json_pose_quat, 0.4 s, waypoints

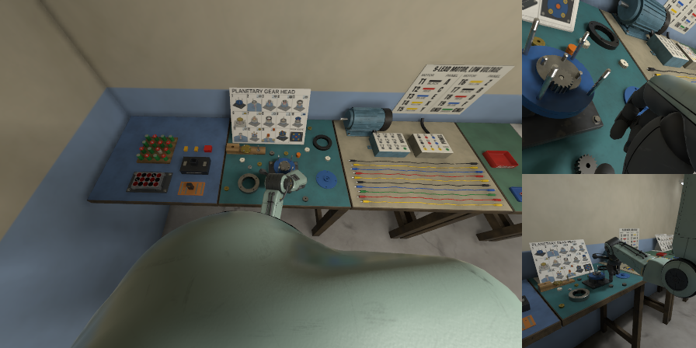R 443 -301 932, 1 -4 -100, 33 -94 4, 20, tips 22 29 129, 23 83 130, 8 52 89, -13 49 80. Base. Camera 94 -23 1772, 48 -17 -86, -33 -94 0
{"arm": {"position": [0.443, -0.301, 0.932], "rotation": [0.019, 0.986, 0.165, 0.004], "gripper": 0.020, "thumb": [0.022, 0.029, 0.129], "index": [0.023, 0.083, 0.130], "middle": [0.008, 0.052, 0.089], "ring": [-0.013, 0.049, 0.080]}, "base": [0.000, 0.000, 0.000]}

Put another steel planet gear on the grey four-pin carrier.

{"arm": {"position": [0.444, -0.300, 0.893], "rotation": [0.019, 0.986, 0.166, 0.004], "middle": [0.008, 0.053, 0.089]}}
